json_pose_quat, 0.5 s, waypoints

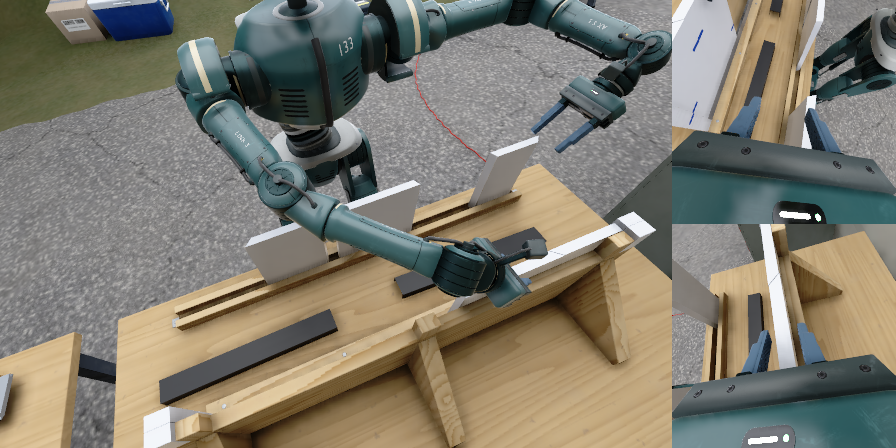R 580 201 250, 0 76 -65, 100 0 0, 38. L 355 447 307, 1 -72 -70, -100 0 -1, 62. Base. Camera 716 -162 803, -56 14 -82, 36 93 -8
{"right": {"position": [0.580, 0.201, 0.250], "rotation": [0.296, -0.642, -0.642, -0.297], "gripper": 0.038}, "left": {"position": [0.355, 0.447, 0.307], "rotation": [0.272, 0.651, -0.652, 0.277], "gripper": 0.062}, "base": [0.000, 0.000, 0.000]}

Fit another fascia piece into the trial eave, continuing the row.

{"right": {"position": [0.557, 0.139, 0.301], "rotation": [0.293, -0.643, -0.643, -0.295], "gripper": 0.041}, "left": {"position": [0.347, 0.365, 0.303]}}
